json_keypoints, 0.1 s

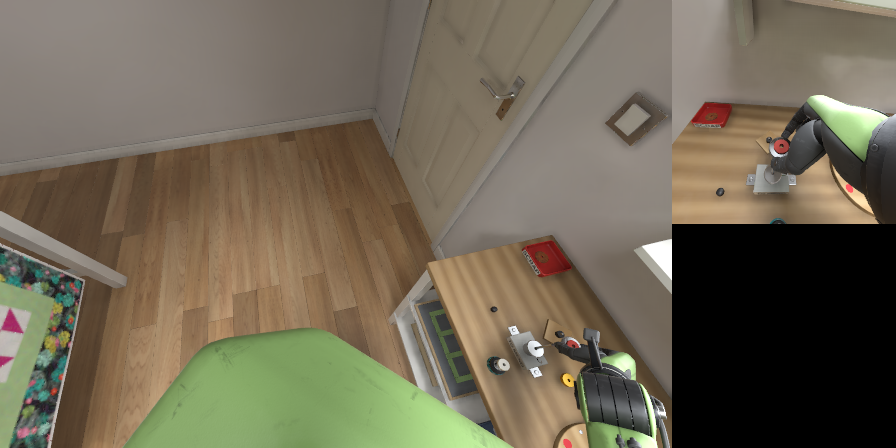R 422 -362 164, 40 19 -90, 43 -90 0, 21, tips 15 21 124, 15 70 125, 7 44 63, -10 42 56. Base. Camera 108 34 789, 44 26 -86, 51 -86 0
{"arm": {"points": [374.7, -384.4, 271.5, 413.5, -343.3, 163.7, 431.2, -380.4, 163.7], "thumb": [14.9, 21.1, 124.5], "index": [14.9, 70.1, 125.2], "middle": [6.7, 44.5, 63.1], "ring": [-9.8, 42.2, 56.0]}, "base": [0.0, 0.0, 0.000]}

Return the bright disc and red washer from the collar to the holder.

{"arm": {"points": [379.9, -377.8, 262.9, 420.3, -341.7, 155.0, 432.5, -364.7, 155.1], "thumb": [15.7, 31.8, 122.1], "index": [16.5, 61.0, 123.1], "ring": [-9.8, 41.8, 56.3]}, "base": [0.1, 0.0, 0.000]}
